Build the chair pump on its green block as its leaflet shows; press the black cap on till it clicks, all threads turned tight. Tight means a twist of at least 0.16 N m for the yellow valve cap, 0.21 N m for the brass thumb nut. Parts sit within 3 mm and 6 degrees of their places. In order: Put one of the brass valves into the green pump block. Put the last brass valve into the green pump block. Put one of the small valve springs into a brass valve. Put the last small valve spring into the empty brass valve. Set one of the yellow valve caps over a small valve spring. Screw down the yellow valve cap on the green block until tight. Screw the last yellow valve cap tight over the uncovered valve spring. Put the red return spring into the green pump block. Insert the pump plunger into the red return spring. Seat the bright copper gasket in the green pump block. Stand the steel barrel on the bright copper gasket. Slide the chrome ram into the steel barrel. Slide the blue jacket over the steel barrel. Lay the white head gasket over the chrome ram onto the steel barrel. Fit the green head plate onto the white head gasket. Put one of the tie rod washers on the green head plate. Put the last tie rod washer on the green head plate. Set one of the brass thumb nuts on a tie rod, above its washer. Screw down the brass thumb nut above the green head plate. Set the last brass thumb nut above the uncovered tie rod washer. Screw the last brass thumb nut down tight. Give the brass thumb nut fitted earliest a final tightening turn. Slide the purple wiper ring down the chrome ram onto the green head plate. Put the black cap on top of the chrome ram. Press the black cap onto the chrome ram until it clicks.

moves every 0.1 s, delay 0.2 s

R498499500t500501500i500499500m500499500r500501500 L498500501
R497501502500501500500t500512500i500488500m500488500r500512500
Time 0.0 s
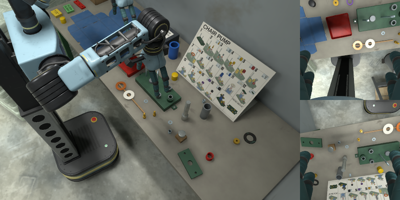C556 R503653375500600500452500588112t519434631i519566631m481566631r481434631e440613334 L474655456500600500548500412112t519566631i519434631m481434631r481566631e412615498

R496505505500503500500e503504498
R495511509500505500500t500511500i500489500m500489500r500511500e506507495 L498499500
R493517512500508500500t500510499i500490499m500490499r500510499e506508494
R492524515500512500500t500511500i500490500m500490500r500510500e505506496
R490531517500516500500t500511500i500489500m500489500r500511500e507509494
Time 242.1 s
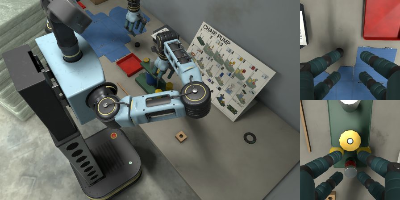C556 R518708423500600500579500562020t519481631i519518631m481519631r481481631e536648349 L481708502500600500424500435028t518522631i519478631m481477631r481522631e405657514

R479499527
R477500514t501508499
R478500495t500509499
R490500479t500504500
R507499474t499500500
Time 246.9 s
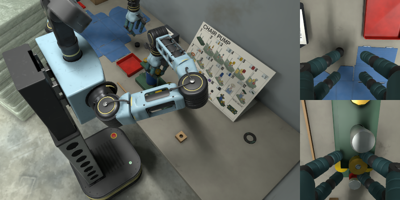C556 R510709428500600501579499562025t519482631i519524632m481519631r481481631e536647355 L481708503500600500424500435028t518522631i519478631m481477631r481522631e405657514

R522500503i500489498
R508500520i500496499
R491500525i500499500
R481500527i500501500
R479499526e495496530
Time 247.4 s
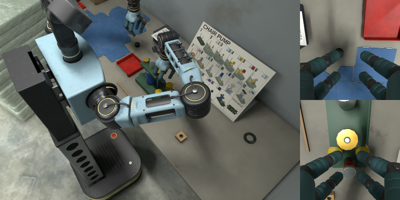C556 R518709425500600500579500562019t519482631i519517631m481519631r481481631e536649352 L481708502500600500424500435028t518522631i519478631m481477631r481522631e405657513

R477500513e496495518
R478500495t500508499
R491500480
R507499474t500501500
R517499471t500499500
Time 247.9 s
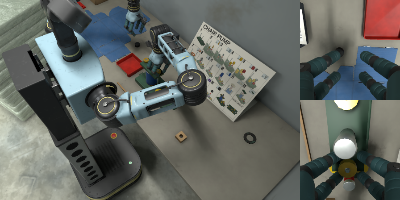C556 R510709431500600500579500562020t519481631i519518631m481519631r481481631e535647359 L481709503500600500424500435028t518522631i519478631m481477631r481522631e405657514

R519500470
R522501484i500490498
R522500504i500489498
R509500519i500496499
R492500524i500499500e497496526
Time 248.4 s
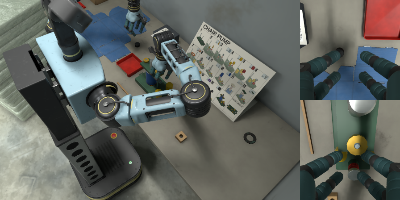C556 R515709421500600501579500562023t519482631i519521631m481519631r481481631e536649348 L481708502500600500424500435028t518522631i519478631m481477631r481522631e405657514

R481500526i500501500
R479499526
R477500514t501507499
R477501495t501508498
R490500480
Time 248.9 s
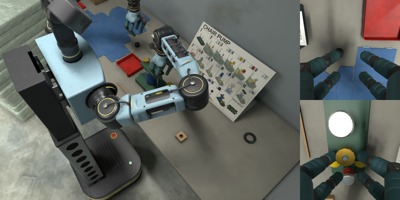C556 R514709429500600500578500562026t518475632i519518631m481519631r481481631e535648357 L481708502500600500424500435028t518522631i519478631m481477631r481522631e406657514

R507499473t500501500
R517499471t500499500
R520500470i500495499
R522501485t500499500i500490498e501500485
R522500505i500489498
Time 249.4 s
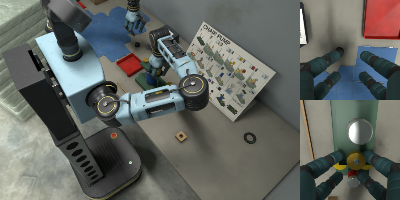C556 R512709426500600501579499562028t519483631i519527632m481519631r481481631e536648353 L481708503500600500424500435028t518522631i519478631m481477631r481522631e405657514

R508500519i500496499
R492500524i500499500
R481500526i500501500
R479499526
R477500513t501507499
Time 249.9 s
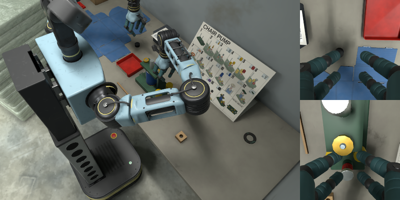C556 R518709426500600499579501562021t518479631i519517631m481519631r481481631e536648352 L481708502500600500424500435028t518522631i519478631m481477631r481522631e405657514

R477500495t501508498
R490500480t500504499
R507499474t500501500
R517499471t500499500
R520500470i500495499e503501468
